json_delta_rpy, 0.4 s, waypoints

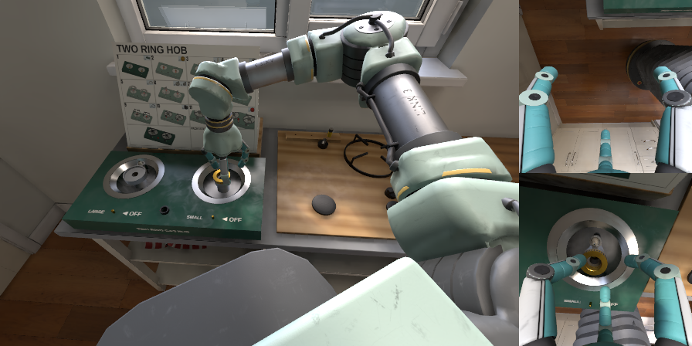R 503 -130 105, 0 -1 -100, -79 -62 1, 63, tips 0 -40 146, 34 20 146, -33 19 146. L 419 371 285, 0 0 -100, 0 -100 0, 142, tips 0 82 147, 71 -41 147, -71 -41 147. Base. Head -25 49. Camera 97 -31 560, 59 -28 -75, -43 -90 0

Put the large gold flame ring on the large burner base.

{"right": {"position": {"x": -79.7, "y": -146.9, "z": 5.7}, "rotation": {"roll": 0.3, "pitch": 0.3, "yaw": -1.2}, "grip": 0.52, "thumb": {"thumb_x": 0.0, "thumb_y": -5.1, "thumb_z": -0.1}, "index": {"index_x": 4.9, "index_y": 3.0, "index_z": -0.1}, "middle": {"middle_x": -5.6, "middle_y": 3.8, "middle_z": -0.2}}, "left": {"position": {"x": -0.4, "y": -1.5, "z": 1.0}, "rotation": {"roll": 0.1, "pitch": -0.1, "yaw": 0.0}}, "base": {"forward": -0.2, "left": -0.1, "turn_left": 0.0}}
